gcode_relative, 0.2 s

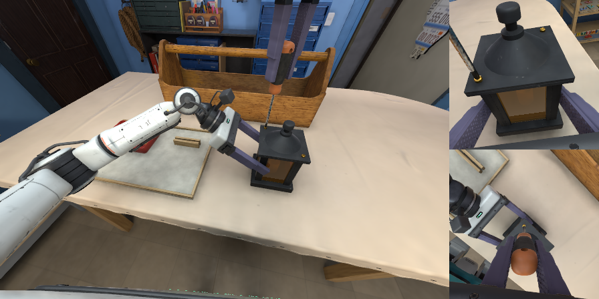R 497 -91 298, 0 0 -100, 45 -89 0, 32. L 451 -93 84, -11 -81 -57, -99 14 0, 102. Base. Camera 150 5 417, 69 4 -72, 6 -100 0

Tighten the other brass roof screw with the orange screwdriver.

T1 G91 G1 X0.0 Y0.0 Z0.0 A0.0 B0.1 C-25.2 S0.2
T2 G91 G1 X0.0 Y0.0 Z0.0 A0.0 B0.0 C0.0 S88.0
